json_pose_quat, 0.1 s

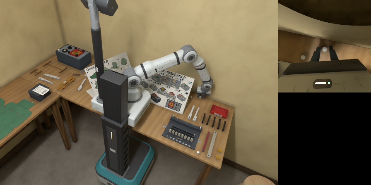R 531 -437 818, 31 10 -95, 28 -96 -1, 30. Base. Camera -868 -493 2012, 67 31 -68, 46 -89 5
{"arm": {"position": [0.531, -0.437, 0.818], "rotation": [0.027, -0.977, -0.140, -0.161], "gripper": 0.030}, "base": [0.000, 0.000, 0.000]}

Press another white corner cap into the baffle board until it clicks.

{"arm": {"gripper": 0.000}}
